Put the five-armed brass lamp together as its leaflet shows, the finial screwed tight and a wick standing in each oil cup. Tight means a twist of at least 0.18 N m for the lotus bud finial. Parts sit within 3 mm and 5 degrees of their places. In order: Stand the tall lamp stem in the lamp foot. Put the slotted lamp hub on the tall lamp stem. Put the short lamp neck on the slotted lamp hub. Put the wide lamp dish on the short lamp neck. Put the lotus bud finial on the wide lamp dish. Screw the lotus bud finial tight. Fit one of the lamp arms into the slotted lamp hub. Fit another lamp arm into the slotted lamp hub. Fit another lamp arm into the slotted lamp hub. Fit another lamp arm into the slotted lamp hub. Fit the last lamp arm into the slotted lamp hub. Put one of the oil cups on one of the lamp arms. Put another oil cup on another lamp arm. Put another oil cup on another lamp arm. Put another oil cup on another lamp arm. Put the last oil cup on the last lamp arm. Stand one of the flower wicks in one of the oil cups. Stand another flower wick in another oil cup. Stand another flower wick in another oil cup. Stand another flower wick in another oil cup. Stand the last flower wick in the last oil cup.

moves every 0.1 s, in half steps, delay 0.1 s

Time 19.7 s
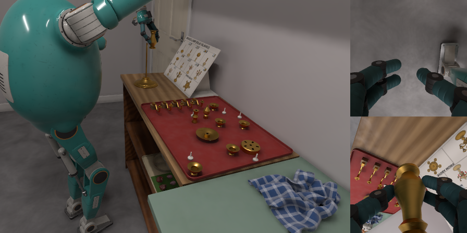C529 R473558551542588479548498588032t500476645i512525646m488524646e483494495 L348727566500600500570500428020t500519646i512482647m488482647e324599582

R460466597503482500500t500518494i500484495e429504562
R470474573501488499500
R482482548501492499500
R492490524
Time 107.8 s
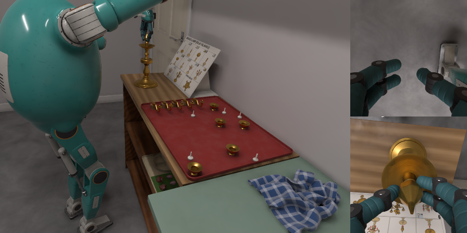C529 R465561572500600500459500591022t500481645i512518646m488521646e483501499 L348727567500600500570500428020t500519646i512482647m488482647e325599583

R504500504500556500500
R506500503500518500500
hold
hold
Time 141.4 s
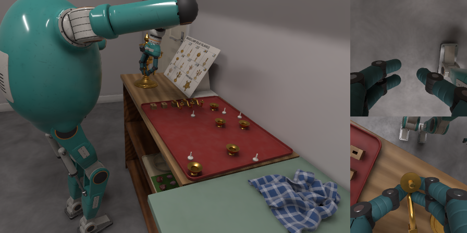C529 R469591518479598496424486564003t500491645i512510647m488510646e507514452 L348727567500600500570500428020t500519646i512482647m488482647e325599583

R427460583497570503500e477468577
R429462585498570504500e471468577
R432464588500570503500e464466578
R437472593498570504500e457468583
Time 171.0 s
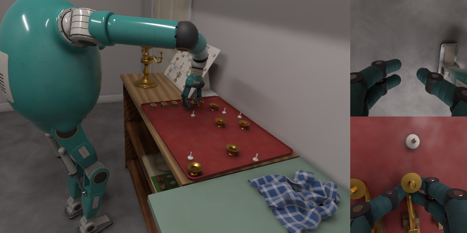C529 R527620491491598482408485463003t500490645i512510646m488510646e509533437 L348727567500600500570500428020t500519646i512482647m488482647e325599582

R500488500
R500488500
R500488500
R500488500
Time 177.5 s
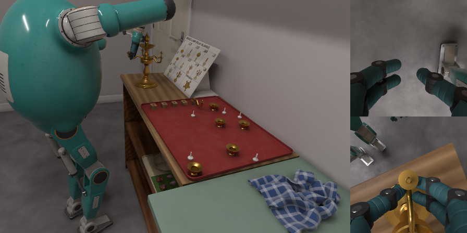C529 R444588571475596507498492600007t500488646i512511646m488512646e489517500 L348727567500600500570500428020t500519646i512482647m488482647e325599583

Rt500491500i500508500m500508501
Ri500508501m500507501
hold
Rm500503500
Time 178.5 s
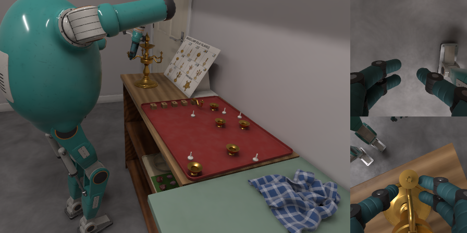C529 R444586571475596508498492600026t500478645i512521647m488521646e489517500 L348727567500600500570500428020t500519646i512482647m488482647e325599583

R498434483500492500500e500462483
R495454457501482499500e513474471
R494484431501470499500e526488455
R509504408501458499500e538500441
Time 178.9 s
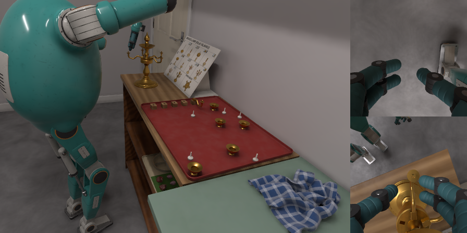C529 R443573567475597507492491599028t500477645i512522647m488522646e490509495 L348727567500600500570500428020t500519646i512482647m488482647e325599583

R529512400503450500500e544510430
R561524414503448500500e544524427
R589532431501448499500e540532432
R602536439501450499500e532532436
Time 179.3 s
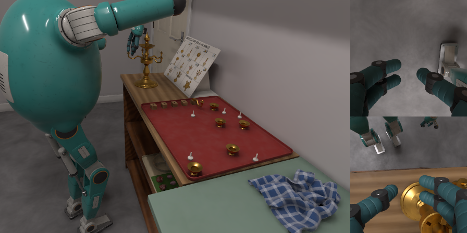C529 R450576546474597500458489590028t500477646i512522647m488522646e500511480 L348727567500600500570500428020t500519646i512482647m488482647e325599582

R603538443501450499500e527530438
R603534446504450499500e520526442
R603536446503450500500t500501500i500499500e517524445
R603536443501450499500m500499500e514522451
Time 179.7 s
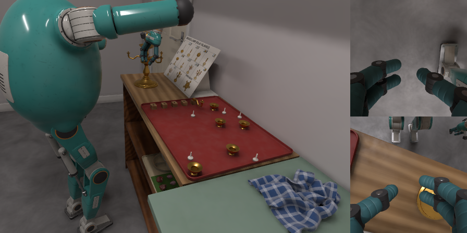C529 R473583533475597492427487567028t500477646i512522647m488522646e506518466 L348727567500600500570500428020t500519646i512482647m488482647e325598582

R603538443503450497500e511520454
R602534444504450499500e507518458
R603534443501450499500i500499500e505518465
R603536443501450499500e503516469
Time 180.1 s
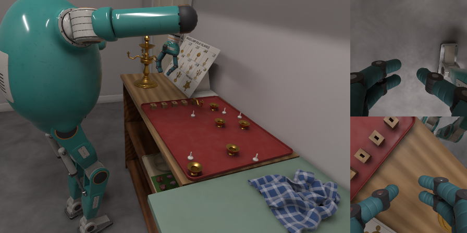C529 R496591521479597485407486535026t500478645i512521647m488521646e508523455 L348727567500600500570500428020t500519646i512482647m488482647e325599583

R602538444503448500500e503518475
R602534444503448500500e502516476
R600536443500450500500t500501500e500516483
R596534447500454500500m500499500e502516487
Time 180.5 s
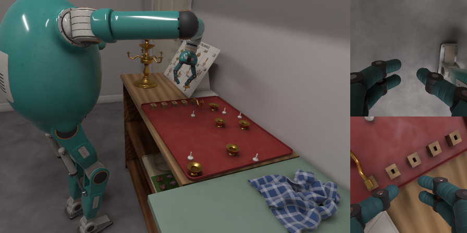C529 R519599508485597479401484497025t500478645i512520647m488521646e509527449 L348727567500600500570500428020t500519646i512482647m488482647e325599583

R584528455503458500500e500514492
R563524465500468500500
R540510478501480499500
R517510489500490500500
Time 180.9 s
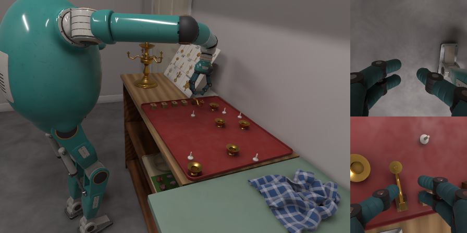C529 R537605498490597476407483468024t500479645i512520647m488520646e509530447 L348726567500600500570500428020t500519646i512482647m488482647e325598582

hold
hold
hold
R500516503500500497500
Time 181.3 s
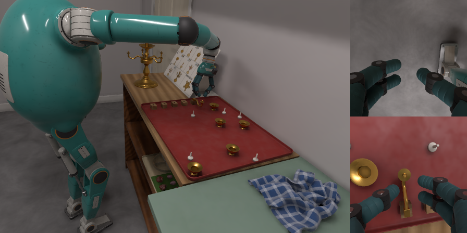C529 R539606496491597476409482464024t500479645i512520647m488520646e509531447 L348727567500600500570500428020t500519646i512482647m488482647e325599582

R498534504
R499546501
R500550500
R500546500
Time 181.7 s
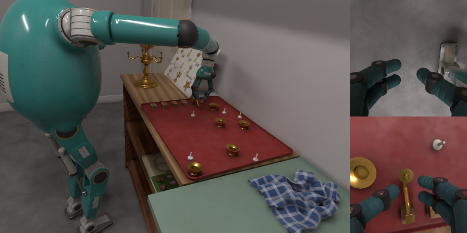C529 R539613497492597476408483463024t500479645i512520647m488520646e509534448 L348727567500600500570500428020t500519646i512482647m488482647e325599582

R500538500
R500520503
R500506500
hold
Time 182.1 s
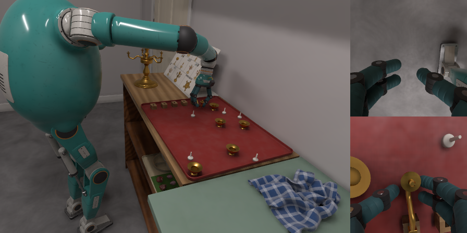C529 R539621497492597476408483463024t500479645i512520647m488520646e509538450 L348727567500600500570500428020t500519646i512482647m488482647e325599582

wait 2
R499500501
Rt500504500i500496500m500497500
Rt500505500i500495500m500496500
Rt500505500i500495500m500496500
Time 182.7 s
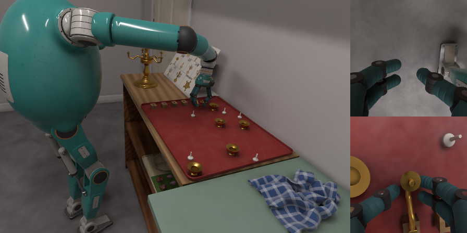C529 R539621497492597476408484463021t500481645i512518647m488519646e509538449 L348727567500600500570500428020t500519646i512482647m488482647e325598582

R500502500t500505500i500495500m500496500
Rt500505500i500495500m500496500
Rt500505500i500495500m500496500
Rt500505500i500494500m500496500
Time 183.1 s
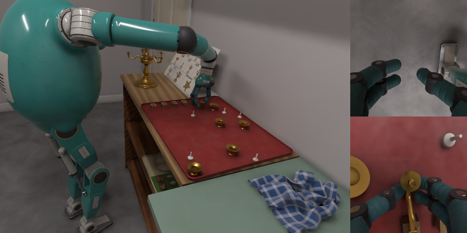C529 R539621497492597476408484463009t500487645i512512647m488514646e509538450 L348727567500600500570500428020t500519646i512482647m488482647e325598582

Rt500501500i500494500m500496500
Ri500499499m500496500
R500500500503500500500t500500499m500495500
R500500500506500500500t500506498i500495498m500498499
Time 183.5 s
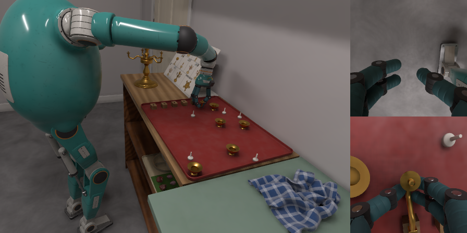C529 R539621497492597476408484463006t500487646i512510647m488510647e509538450 L348727567500600500570500428020t500519646i512482647m488482647e325598582

R501500499508500500500t500512495i500490497m500494497
R501500499508500503500t500517493i500486495m500490495
Rt500517492i500485494m500488495
R500496500
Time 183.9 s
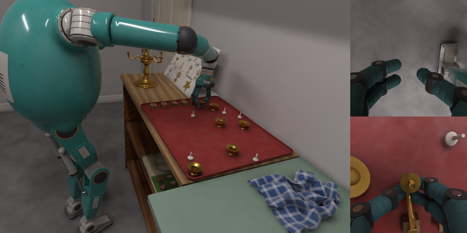C529 R539621497491598481409484463003t500490645i512509647m488510646e509538447 L348727567500600500570500428020t500519646i512482647m488482647e325599582

R499492499
R500488500m500489495
R500488500
R500488500
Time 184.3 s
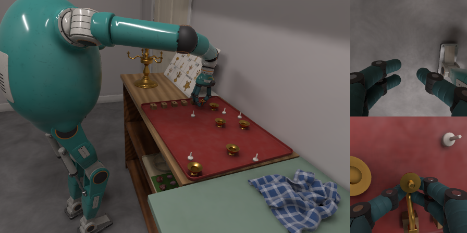C529 R539619497491598482409484463003t500490645i512509647m488510646e509537446 L348727567500600500570500428020t500519646i512482647m488482647e325598582

R500488500
R500488500
R500488500499500499500
R500490500e501486501
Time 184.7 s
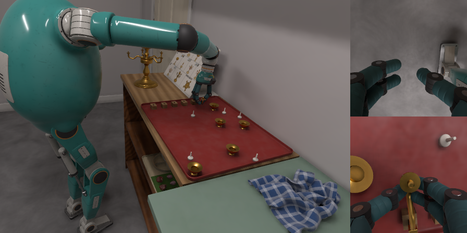C529 R539616497491598481409484463003t500490645i512509647m488510646e509536446 L348727567500600500570500428020t500519646i512482647m488482647e325598582

R500490500
R500490500
hold
hold
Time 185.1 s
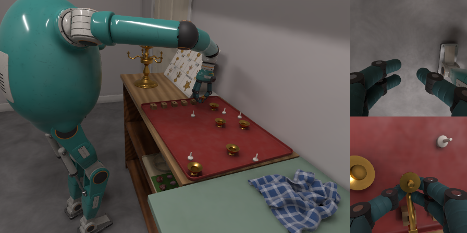C529 R539614497492598481408485463003t500490645i512509647m488510646e509534446 L348727567500600500570500428020t500519646i512482647m488482647e325599583

hold
hold
R483492511500504500500
R461482523500508500500
R437470538499514499500
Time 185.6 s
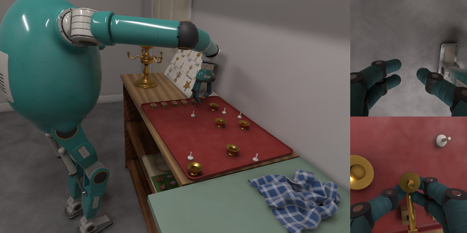C529 R538614498491598481408485464003t500490645i512509647m488510646e509534446 L348727567500600500570500428020t500519646i512482647m488482647e325599583

R417462549497520500500
R407456556497524500500
R404454559497524500500e498476532
R403454560496524501500e498476541
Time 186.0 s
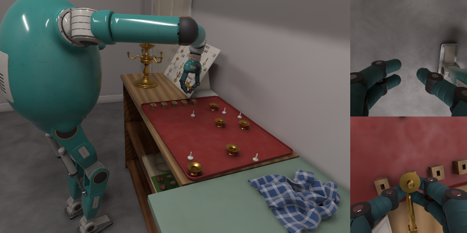C529 R521606508490598481404486477003t500490645i512509647m488510646e509530448 L348727567500600500570500428020t500519646i512482647m488482647e325599583

R401454559496524501500e496480545
R401456559496524501500e495484549
R403452560499524501500i500486494m500488494e492482555
R401454559497524503500e487482559
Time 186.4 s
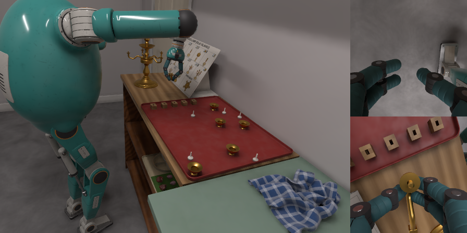C529 R499596521488597481401487495003t500490645i512509647m488510646e508525458 L348727567500600500570500428020t500519646i512482647m488482647e325599583

R403454557496524501500e484480565
R404454562496524501500e480480569
R405460563496526501500e474484574
R414466569499524501500e467484576
